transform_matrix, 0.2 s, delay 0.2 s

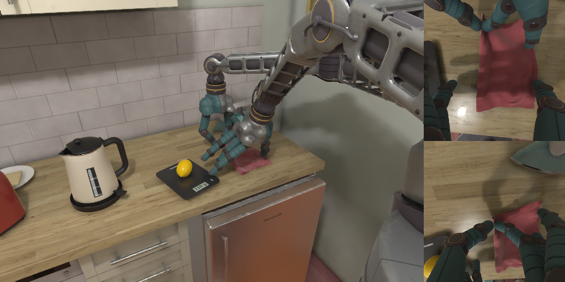R 644 -722 51, 0 0 -100, -78 -63 0, 0, tips 0 -16 232, 37 124 232, 0 11 235, -37 124 232. L 507 -631 32, 30 -22 -93, -70 -71 -5, 202, tips 0 120 232, 37 -164 207, 0 -117 234, -37 -164 206. Camera 327 312 640, 28 -83 -48, -95 -30 -3
right matrix: 0.625 -0.780 0.005 0.644 -0.780 -0.625 -0.004 -0.722 0.006 -0.001 -1.000 0.051; gripper: 0.000; thumb: 0.000 -0.016 0.232; index: 0.037 0.124 0.232; middle: 0.000 0.011 0.235; ring: -0.037 0.124 0.232
left matrix: 0.650 -0.698 0.299 0.507 -0.664 -0.714 -0.223 -0.631 0.369 -0.054 -0.928 0.032; gripper: 0.202; thumb: 0.000 0.120 0.232; index: 0.037 -0.164 0.207; middle: 0.000 -0.117 0.234; ring: -0.037 -0.164 0.206

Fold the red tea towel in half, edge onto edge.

right matrix: 0.625 -0.780 0.006 0.645 -0.780 -0.625 -0.004 -0.722 0.007 -0.002 -1.000 0.048; thumb: 0.000 0.008 0.220; middle: 0.000 -0.024 0.216
left matrix: 0.647 -0.699 0.306 0.507 -0.668 -0.712 -0.215 -0.630 0.368 -0.065 -0.928 0.031; thumb: 0.000 0.119 0.232; middle: 0.000 -0.116 0.234; ring: -0.037 -0.164 0.207
